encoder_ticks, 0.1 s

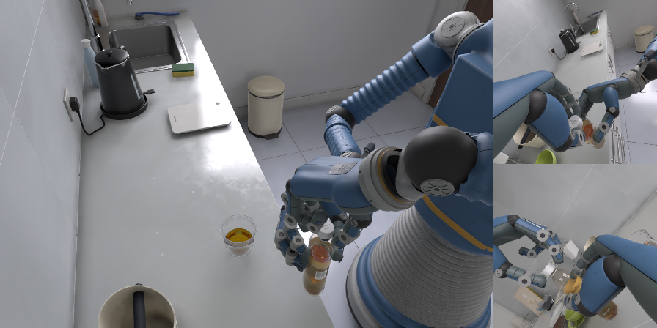R joints 41 16 122 108 -12 36 -42, 702 203 1028, 26 97 -3, 97 -25 5, 42, tips 27 40 198, 37 108 200, 7 107 200, -22 106 193. L joints 131 41 55 89 -44 -54 -28, 703 208 1116, -1 2 -100, -51 86 2, 44, tips 26 -40 198, 42 -109 199, 11 -109 200, -18 -64 106. Torso joints 199. Camera 972 591 1702, -20 -70 -69, -96 28 0
2513,2234,3435,3272,1909,2461,1576,42,27,40,198,37,108,200,7,107,200,-22,106,193,3542,2518,2676,3060,1544,1439,1729,44,26,-40,198,42,-109,199,11,-109,200,-18,-64,106,199

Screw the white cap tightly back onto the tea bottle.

2513,2233,3435,3273,1908,2463,1576,27,31,88,182,37,80,191,8,91,194,-22,102,192,3668,2486,2534,3168,1447,1582,2044,44,26,-40,198,42,-109,199,11,-109,200,-18,-64,106,199
